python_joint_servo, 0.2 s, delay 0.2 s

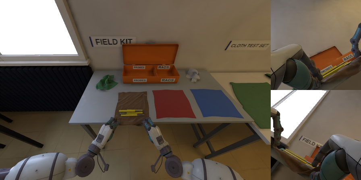R joints 30 54 -68 123 -91 -49 118, 491 -66 829, 79 38 -48, 43 21 88, 13, tips 22 42 152, 30 76 154, 6 76 154. L joints 44 63 -84 125 -87 -58 124, 493 122 839, 79 -37 -50, -46 20 -87, 0, tips 19 -51 154, 34 -63 155, 5 -63 154. Torso joints 481. Base. Head 0 45. Camera 197 0 1446, 71 0 -71, 0 -100 0
right.servo_j([0.518, 0.935, -1.188, 2.151, -1.582, -0.860, 2.064])
right.gripper.move(0.013)
right.move_thumb(0.022, 0.042, 0.152)
right.move_index(0.030, 0.076, 0.154)
right.move_middle(0.006, 0.076, 0.154)
left.servo_j([0.774, 1.094, -1.474, 2.186, -1.510, -1.005, 2.162])
left.gripper.move(0.000)
left.move_thumb(0.019, -0.051, 0.154)
left.move_index(0.034, -0.063, 0.155)
left.move_middle(0.005, -0.063, 0.154)
torso.move(0.481)
base.move(0.000, 0.000, 0.000)
head.move(0.001, 0.786)

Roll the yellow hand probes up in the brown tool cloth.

right.servo_j([0.522, 0.946, -1.182, 2.171, -1.542, -0.838, 2.036])
right.gripper.move(0.011)
right.move_thumb(0.021, 0.043, 0.154)
right.move_index(0.030, 0.073, 0.155)
right.move_middle(0.006, 0.073, 0.155)
left.move_thumb(0.024, -0.078, 0.143)
left.move_index(0.029, -0.045, 0.148)
left.move_middle(0.006, -0.055, 0.150)
